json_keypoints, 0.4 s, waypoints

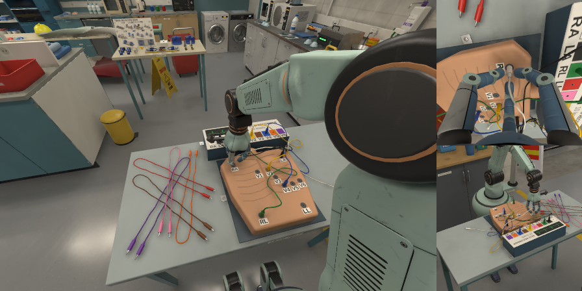R 431 41 100, 0 0 -100, 79 -61 0, 20, tips 0 -18 147, 16 9 147, -16 9 146. Base. Head -13 46. Camera 56 192 587, 68 -16 -72, -22 -97 0
{"arm": {"points": [431.5, 41.3, 219.6, 415.3, 53.3, 99.7, 447.2, 28.6, 99.6], "thumb": [0.0, -18.3, 146.7], "index": [15.9, 8.9, 146.6], "middle": [-15.7, 8.9, 146.4]}, "base": [0.0, 0.0, 0.000], "head": [-0.225, 0.799]}

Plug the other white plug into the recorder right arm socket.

{"arm": {"points": [429.5, 36.6, 238.5, 412.9, 48.9, 118.5, 445.5, 23.6, 118.4], "thumb": [0.0, -17.8, 146.9], "index": [16.4, 9.0, 146.8], "middle": [-15.9, 9.3, 146.4]}, "base": [-0.1, 0.0, 0.000], "head": [-0.223, 0.799]}
